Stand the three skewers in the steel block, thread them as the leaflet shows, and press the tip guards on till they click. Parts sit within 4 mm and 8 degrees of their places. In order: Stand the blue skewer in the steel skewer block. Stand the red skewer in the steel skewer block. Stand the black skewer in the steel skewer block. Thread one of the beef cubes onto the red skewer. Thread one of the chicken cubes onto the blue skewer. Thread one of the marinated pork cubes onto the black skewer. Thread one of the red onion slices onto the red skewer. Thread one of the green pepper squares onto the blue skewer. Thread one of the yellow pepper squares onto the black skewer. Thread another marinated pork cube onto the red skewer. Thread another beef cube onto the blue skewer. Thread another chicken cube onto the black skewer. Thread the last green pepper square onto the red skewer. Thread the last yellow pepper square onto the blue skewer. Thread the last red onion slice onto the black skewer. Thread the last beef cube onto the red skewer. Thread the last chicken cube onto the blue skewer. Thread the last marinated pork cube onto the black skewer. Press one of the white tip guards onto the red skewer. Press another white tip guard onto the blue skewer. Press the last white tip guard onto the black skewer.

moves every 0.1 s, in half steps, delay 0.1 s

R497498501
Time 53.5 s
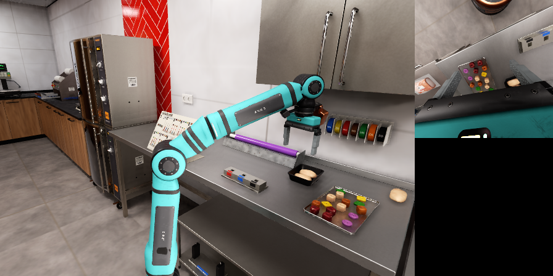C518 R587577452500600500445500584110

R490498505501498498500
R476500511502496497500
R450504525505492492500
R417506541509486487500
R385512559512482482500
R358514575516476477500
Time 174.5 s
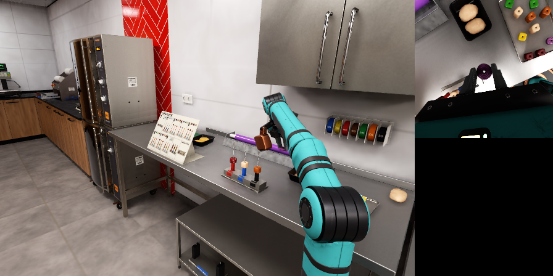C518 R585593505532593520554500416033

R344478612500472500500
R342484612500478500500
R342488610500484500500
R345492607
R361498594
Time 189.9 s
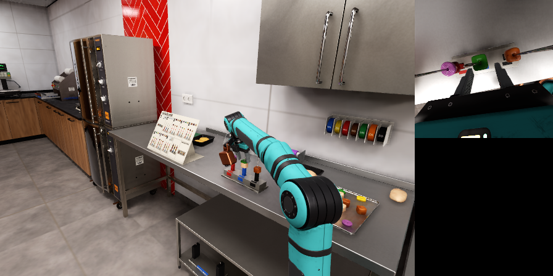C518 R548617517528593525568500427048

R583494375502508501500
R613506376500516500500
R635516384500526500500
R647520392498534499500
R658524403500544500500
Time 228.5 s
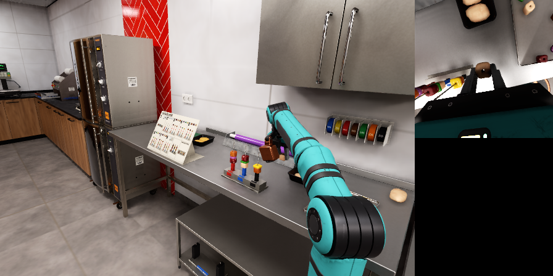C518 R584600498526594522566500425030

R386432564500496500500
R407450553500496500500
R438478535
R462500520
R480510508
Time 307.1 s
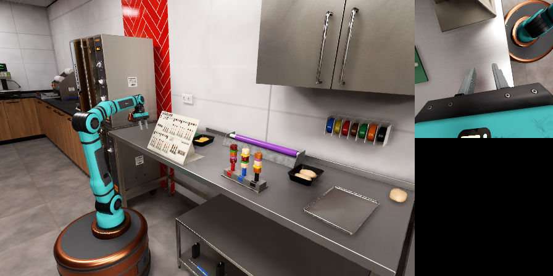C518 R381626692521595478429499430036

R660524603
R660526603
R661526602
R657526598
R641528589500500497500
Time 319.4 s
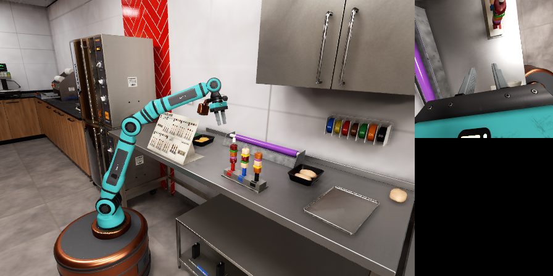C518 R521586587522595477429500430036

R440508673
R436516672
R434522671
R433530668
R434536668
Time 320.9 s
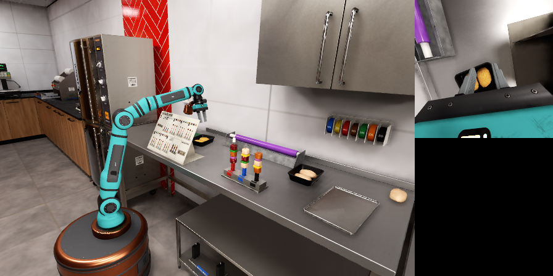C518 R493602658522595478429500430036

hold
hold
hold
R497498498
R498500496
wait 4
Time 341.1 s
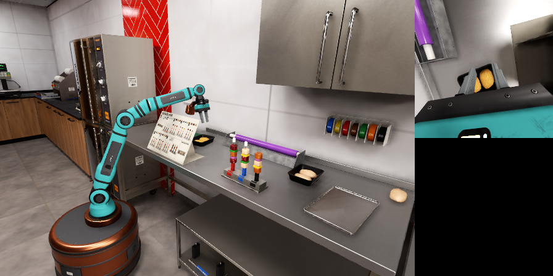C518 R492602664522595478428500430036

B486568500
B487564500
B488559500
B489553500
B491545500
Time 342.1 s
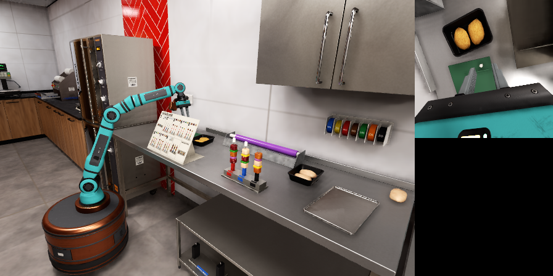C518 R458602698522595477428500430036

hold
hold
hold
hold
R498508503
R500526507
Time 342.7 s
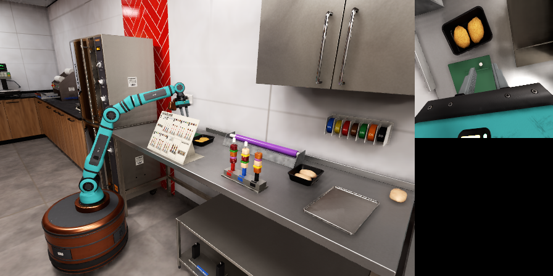C518 R457602699522595478428500430036

R503556512
R507586520
R511618526
R513642532
R512644531
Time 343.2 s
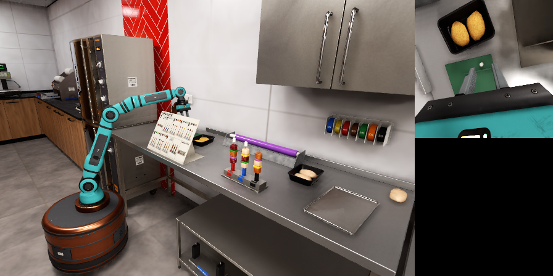C518 R459613701522595477428500430036

R508634526
R505602516
R501572508
R499542504
hold
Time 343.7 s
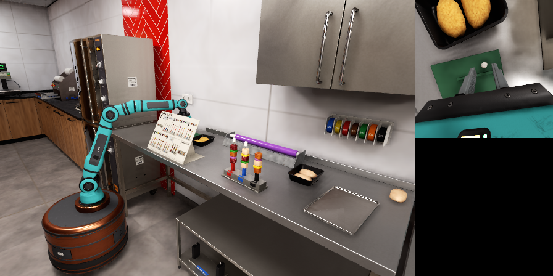C518 R461638705522595477428500430036

hold
hold
hold
R501512496
R503528492
R503542492
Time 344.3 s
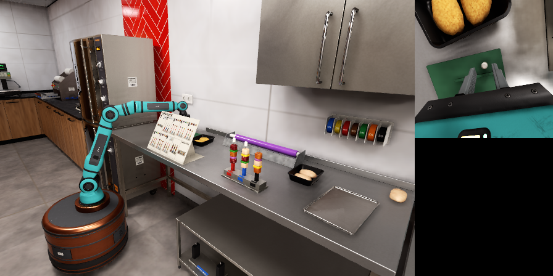C518 R461640705522595478428500430036

R502546494
R500534497
hold
R497506500
hold
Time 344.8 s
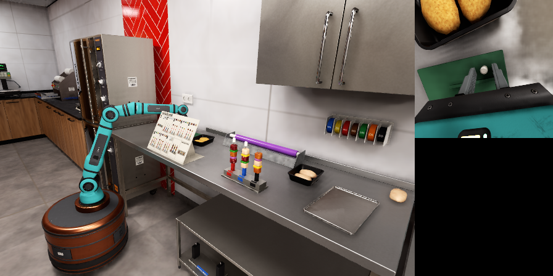C518 R462647704522595478428500430036

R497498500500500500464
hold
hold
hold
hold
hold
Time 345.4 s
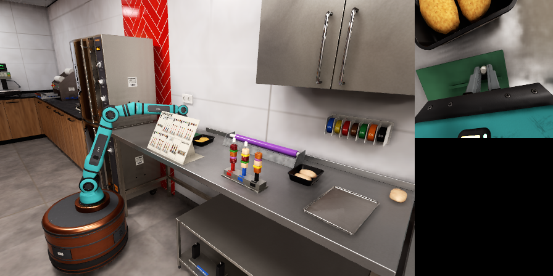C518 R462648704522595478428500430015

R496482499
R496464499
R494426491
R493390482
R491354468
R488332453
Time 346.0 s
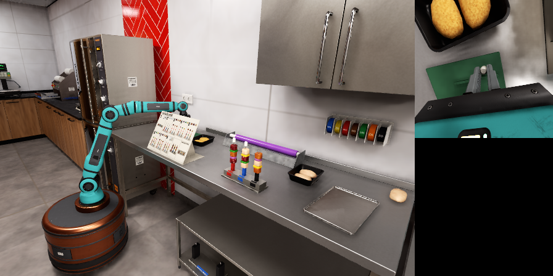C518 R462637703522595478429500430015

R486320442
R486316432
R485322418
R487330402
R487346382
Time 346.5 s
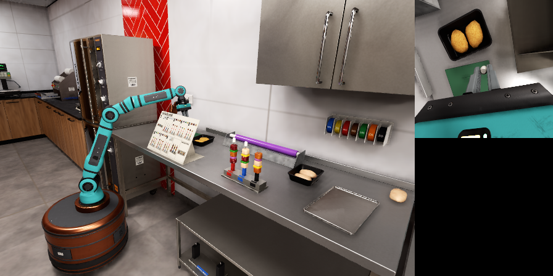C518 R459602690522595478429500430015

R489360363
R489382346
R490404332
R492430320
R493450311
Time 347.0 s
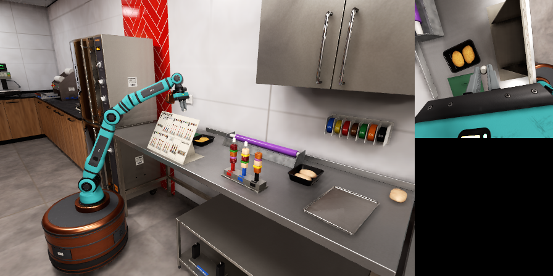C518 R458581662522595478429500430015

R494466307
R495480305
R496500318
R497518336
R498526375
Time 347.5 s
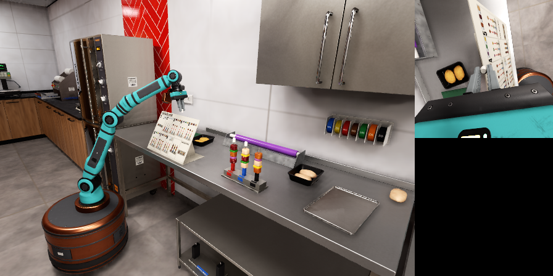C518 R458578627522595478429500430015

R497526412
R498518450
hold
R497502490
hold
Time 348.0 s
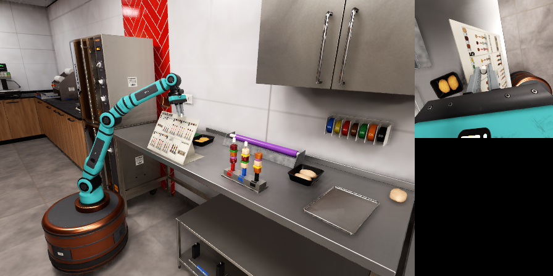C518 R458581616522595478428500430015

hold
hold
hold
B501496500
B502490500
B504482500
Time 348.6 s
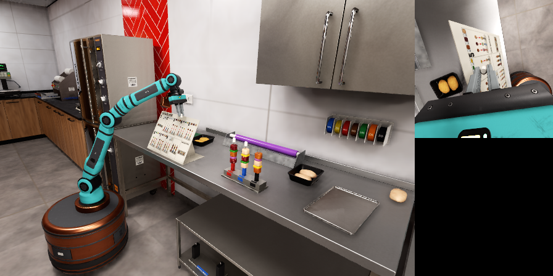C518 R459581615522595477428500430015

B505474500
B507466500
B508458501
B510452500
B511446500
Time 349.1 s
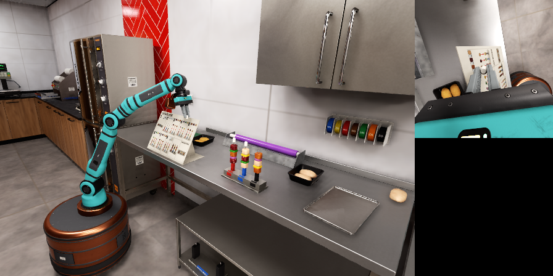C518 R472581602522595478428500430015

B513441500
B514435500
B514431500
B515428500
B515425500
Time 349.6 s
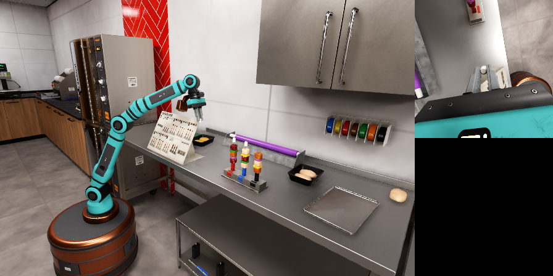C518 R495582578522595478428500430015

B516423500
B516423500
B516423500
B516424500
B515425500
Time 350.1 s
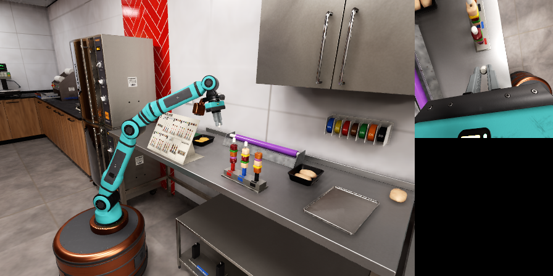C518 R520581554522595478428500430015

B515428500
B514431500
B514435500
B512440500
B511446500
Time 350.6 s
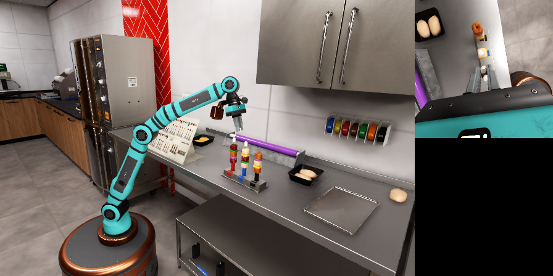C518 R546582526522595478428500430015

B510452500
B509458500
B507465500
B505473500
B504482500
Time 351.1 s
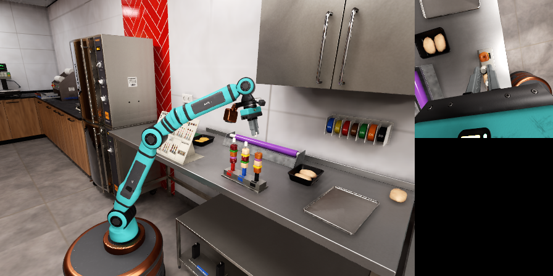C518 R561582512522595478428500430015

B502490500
hold
hold
hold
hold
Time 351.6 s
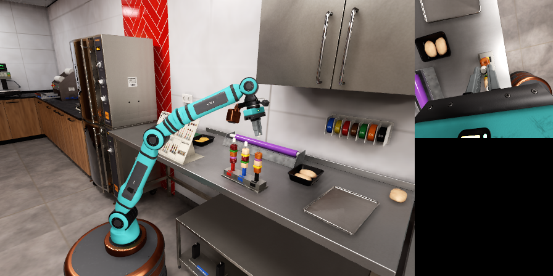C518 R562581510522595478428500430015

R500508500
R501520498
R504538498
R507552498
R504556498
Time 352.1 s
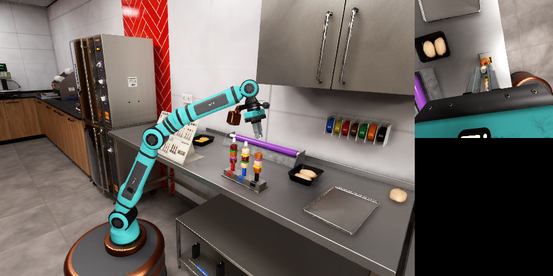C518 R563586510521595478428500430015

R501546498
R497530500
hold
hold
hold
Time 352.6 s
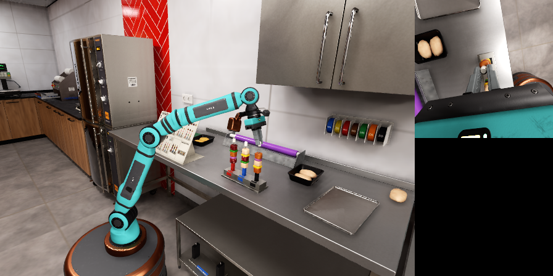C518 R564593510522595478428500430015

hold
hold
hold
R498496499
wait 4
R496502502
R496510502
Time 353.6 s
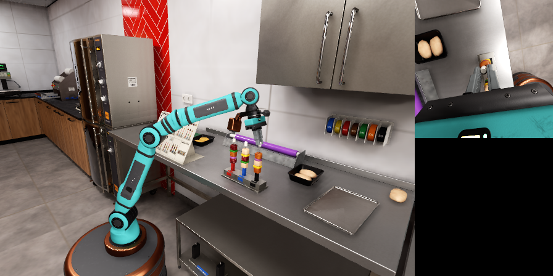C518 R564593509522595478428500430015

R496518502
R496522502
R496522499
R496520499
R497514500
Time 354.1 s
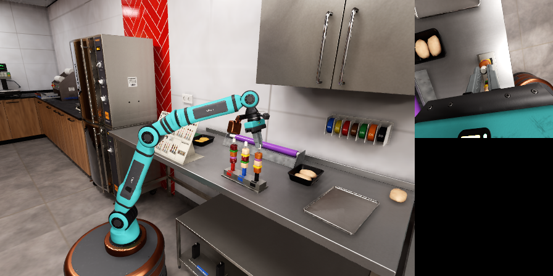C518 R564597509522595478428500430015

hold
hold
hold
R497498500
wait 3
R497496500
hold
hold
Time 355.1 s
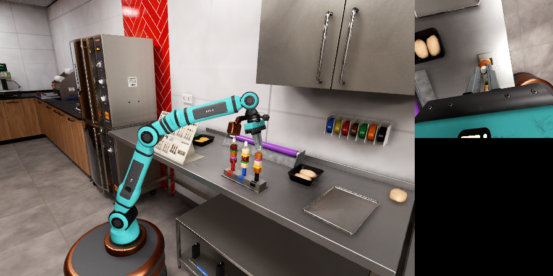C518 R564598510522595478428500430015

hold
R496496502500500500525
hold
hold
hold
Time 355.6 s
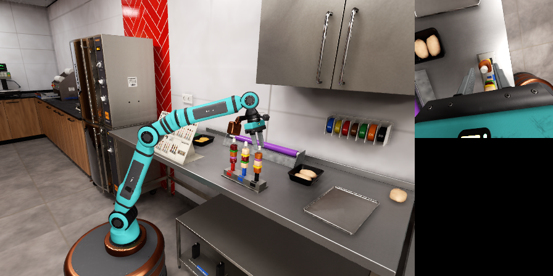C518 R564598510521595478428500430040

hold
R496492499
R496484499
R491462498
R483436500
R464406498
R444384498
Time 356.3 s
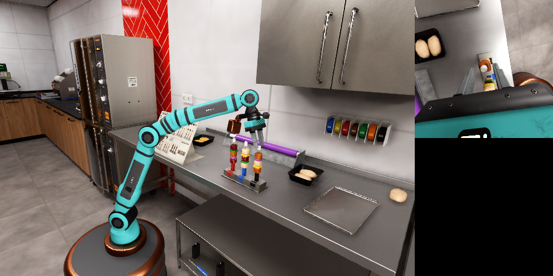C518 R563592509521595478429500430040

R426384492
R415398486
R420426482
R433452482
R454474488
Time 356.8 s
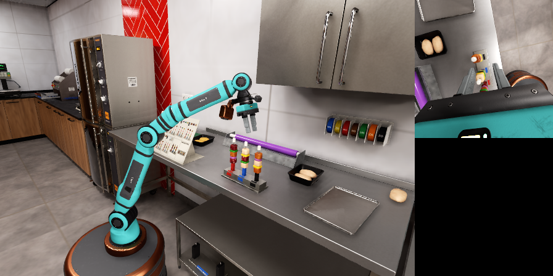C518 R550574507522595478429500430040

hold
hold
hold
hold
hold
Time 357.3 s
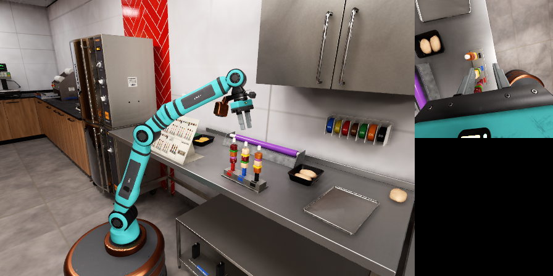C518 R546572506522595478428500430040

hold
hold
hold
hold
hold
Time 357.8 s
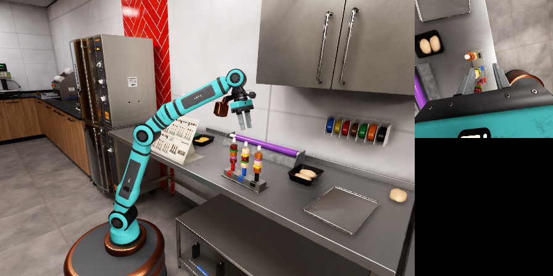C518 R546572506521595478428500430040

hold
hold
hold
hold
hold
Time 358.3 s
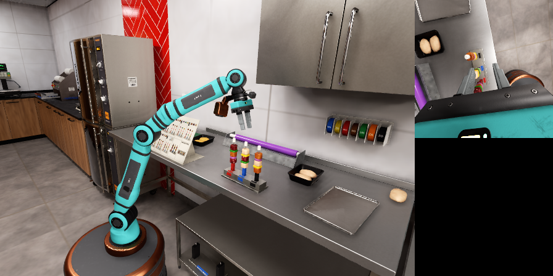C518 R546572506521595478428500430040

done
